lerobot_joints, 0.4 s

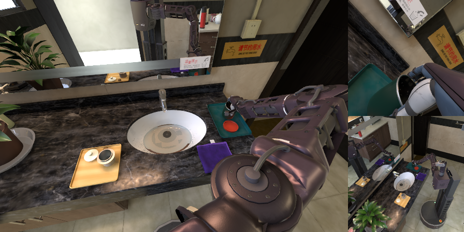R joints 72 102 -119 84 -12 -24 122, 290 -688 111, 16 -34 -93, 68 -64 35, 69, tips 13 -3 105, 18 79 105, 3 80 105, -11 77 102, -23 72 92. Torso joints 721. Base. Head -44 46. Camera 106 -61 639, 49 -48 -72, -70 -71 0
{"j1.pos": 72.4, "j2.pos": 102.1, "j3.pos": -119.1, "j4.pos": 83.6, "j5.pos": -12.4, "j6.pos": -24.4, "j7.pos": 121.9, "grip.pos": 86, "thumb_x.pos": 13.0, "thumb_y.pos": -2.7, "thumb_z.pos": 105.4, "index_x.pos": 17.8, "index_y.pos": 78.7, "index_z.pos": 105.2, "middle_x.pos": 3.0, "middle_y.pos": 79.7, "middle_z.pos": 105.1, "ring_x.pos": -11.1, "ring_y.pos": 77.2, "ring_z.pos": 102.1, "little_x.pos": -22.6, "little_y.pos": 72.2, "little_z.pos": 92.5, "t1.pos": 721.1, "forward.pos": 0.0, "left.pos": 0.0, "turn_left.pos": 0.0, "pan.pos": -44.5, "tilt.pos": 46.3}

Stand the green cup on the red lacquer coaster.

{"j1.pos": 75.4, "j2.pos": 109.4, "j3.pos": -125.7, "j4.pos": 94.4, "j5.pos": -21.3, "j6.pos": -29.9, "j7.pos": 126.7, "grip.pos": 68, "thumb_x.pos": 12.6, "thumb_y.pos": 18.0, "thumb_z.pos": 107.8, "index_x.pos": 17.0, "index_y.pos": 67.5, "index_z.pos": 105.7, "middle_x.pos": 4.0, "middle_y.pos": 68.6, "middle_z.pos": 105.1, "ring_x.pos": -10.6, "ring_y.pos": 73.9, "ring_z.pos": 102.2, "little_x.pos": -23.3, "little_y.pos": 75.0, "little_z.pos": 91.3, "t1.pos": 721.2, "forward.pos": 0.1, "left.pos": 0.0, "turn_left.pos": 0.0, "pan.pos": -44.4, "tilt.pos": 46.3}
